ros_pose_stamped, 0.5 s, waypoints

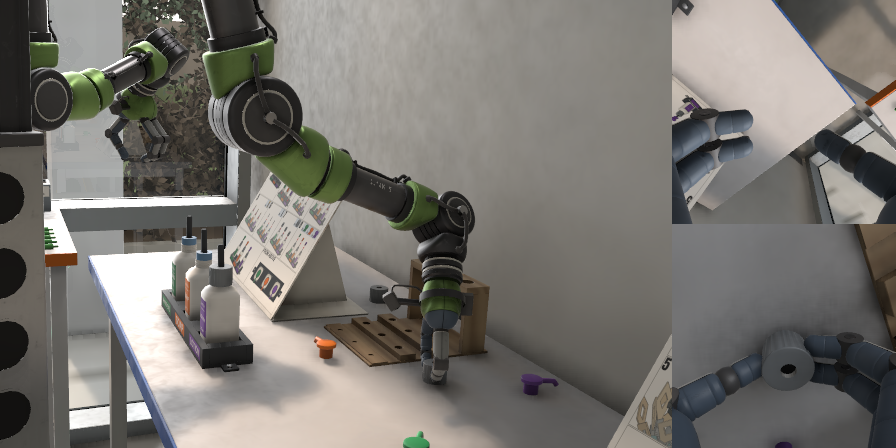R 414 -388 11, 3 3 -100, 73 68 5, 27, tips 0 -22 128, 12 23 130, -12 22 131. L 367 385 243, 0 0 -100, -34 94 0, 45, tips 0 32 130, 12 -31 131, -12 -31 131. Base. Camera -479 -1051 464, 69 69 -20, 71 -70 5
right_pose: {position: {x: 0.4145, y: -0.3882, z: 0.0110}, orientation: {x: 0.399, y: 0.917, z: 0.020, w: 0.010}}
right_gripper: {position: 0.0269}
right_thumb: {thumb_x: 0.0000, thumb_y: -0.0216, thumb_z: 0.1282}
right_index: {index_x: 0.0115, index_y: 0.0226, index_z: 0.1303}
right_middle: {middle_x: -0.0115, middle_y: 0.0223, middle_z: 0.1306}
left_pose: {position: {x: 0.3672, y: 0.3847, z: 0.2426}, orientation: {x: 0.173, y: -0.985, z: 0.001, w: 0.002}}
left_gripper: {position: 0.0454}
left_thumb: {thumb_x: 0.0000, thumb_y: 0.0317, thumb_z: 0.1295}
left_index: {index_x: 0.0115, index_y: -0.0308, index_z: 0.1308}
left_middle: {middle_x: -0.0115, middle_y: -0.0308, middle_z: 0.1308}
base: {forward: 0.0000, left: 0.0000, turn_left: 0.000}

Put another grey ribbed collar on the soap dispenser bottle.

right_pose: {position: {x: 0.3874, y: -0.3370, z: 0.0491}, orientation: {x: 0.552, y: 0.832, z: 0.032, w: 0.041}}
right_gripper: {position: 0.0122}
right_thumb: {thumb_x: 0.0000, thumb_y: -0.0122, thumb_z: 0.1238}
right_index: {index_x: 0.0115, index_y: 0.0146, index_z: 0.1275}
right_middle: {middle_x: -0.0115, middle_y: 0.0148, middle_z: 0.1271}
left_pose: {position: {x: 0.3672, y: 0.3849, z: 0.2426}, orientation: {x: 0.173, y: -0.985, z: 0.002, w: 0.002}}
left_gripper: {position: 0.0452}
left_thumb: {thumb_x: 0.0000, thumb_y: 0.0319, thumb_z: 0.1291}
left_index: {index_x: 0.0115, index_y: -0.0308, index_z: 0.1301}
left_middle: {middle_x: -0.0115, middle_y: -0.0308, middle_z: 0.1301}
base: {forward: 0.0000, left: -0.0001, turn_left: 0.000}
